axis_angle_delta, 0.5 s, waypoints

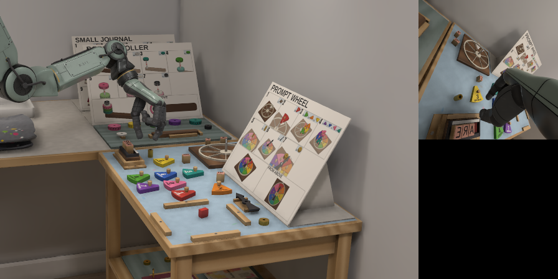R 605 169 90, -12 -26 -96, 91 -41 -1, 14, tips 19 33 149, 20 80 150, 8 52 89, -13 48 80. Base. Camera 226 -1812 690, 27 92 -29, 96 -27 4

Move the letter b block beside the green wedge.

position: 3.4 -1.4 -0.3; rotation: 0.53 -0.39 -0.75 31.6; gripper: 1.4; thumb: 0.0 -0.1 0.0; index: 0.0 0.0 0.0; middle: 0.0 0.0 0.0; ring: 0.0 0.0 -0.1
base: 0.0 0.0 0.0
